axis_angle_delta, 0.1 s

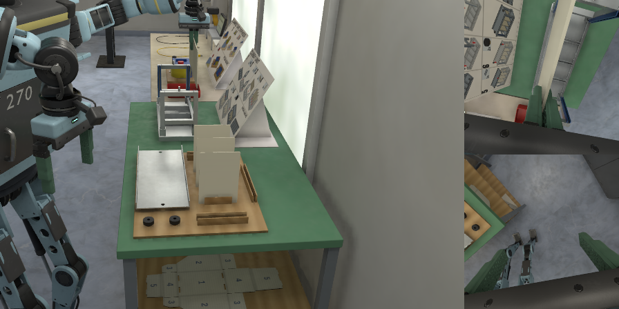R 425 -323 328, 0 0 -100, 0 -100 0, 110. L 262 696 313, -2 5 -100, -89 -46 -1, 2. Base. Camera 930 -980 772, -25 86 -45, 95 31 5

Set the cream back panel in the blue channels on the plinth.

right position: 0.0 0.0 0.0
left position: -0.4 -0.2 -0.6; rotation: -0.65 -0.69 0.31 0.2; gripper: 0.0
base: 0.0 0.0 0.0
